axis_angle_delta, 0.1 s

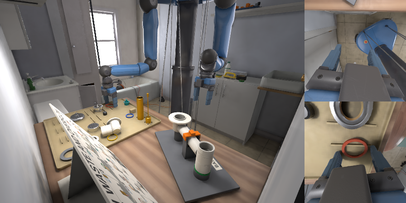R 297 -419 875, -10 -2 -100, -30 -95 5, 76. L 308 155 971, 12 -3 -99, -64 -77 -5, 70. Base. Camera 1064 120 1268, -88 -28 -39, -30 95 -1

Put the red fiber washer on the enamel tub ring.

right position: 0.0 0.0 0.0; gripper: 3.6
left position: 0.0 0.0 0.0
base: 0.0 0.0 0.0
